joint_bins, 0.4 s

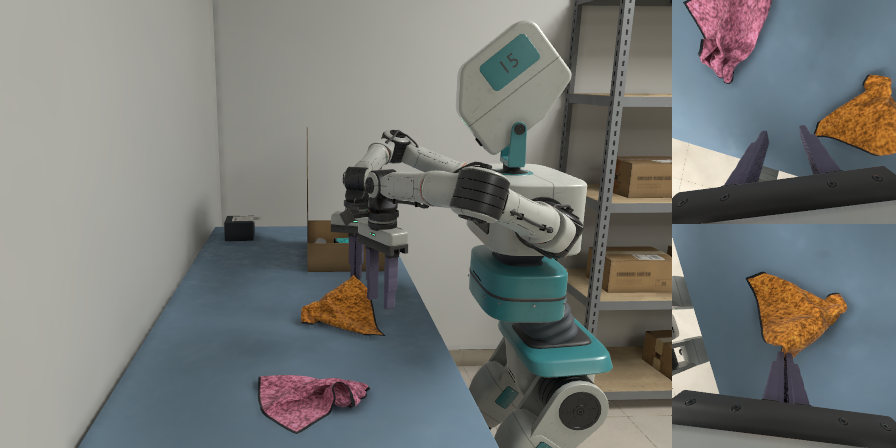R joints 114 27 -109 102 -71 78 -4, 437 -97 103, 0 0 -100, 96 -29 0, 2. L joints 120 42 -109 114 -69 83 96, 397 168 136, 0 0 -100, 48 -88 0, 55. Torso joints 303. Base. Camera 527 1413 611, -2 -97 -24, -100 2 0

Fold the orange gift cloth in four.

147 152 133 137 141 147 96 3 126 124 133 124 130 131 75 110 128 128 128 128
